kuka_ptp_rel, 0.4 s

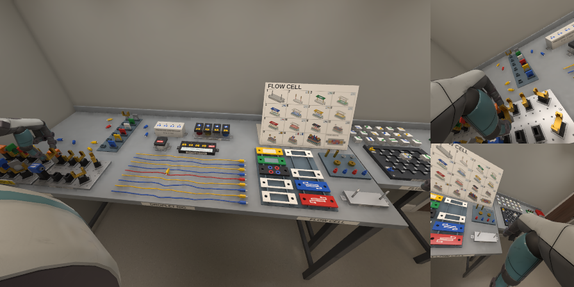R joints 76 54 -36 131 -128 100 -127, 629 -230 222, 0 0 -100, 100 0 0, 119, tips 21 -14 152, 30 130 154, 6 130 155. L joints 53 140 -88 116 47 0 80, 206 823 141, 0 0 -100, -75 -66 0, 20, tips 21 -30 153, 22 -85 155, 9 -55 79. Torso joints 454. Base. Head 36 40. Camera 197 50 561, 62 45 -64, 59 -81 0

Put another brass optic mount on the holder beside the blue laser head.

R: PTP_REL {A1 -0.09, A2 0.09, A3 0.06, A4 -0.07, A5 0.04, A6 -0.15, A7 -0.08}
L: PTP_REL {A1 5.14, A2 -1.06, A3 -5.40, A4 -0.17, A5 -3.87, A6 2.65, A7 -5.11}
L: GRIP(5.0)
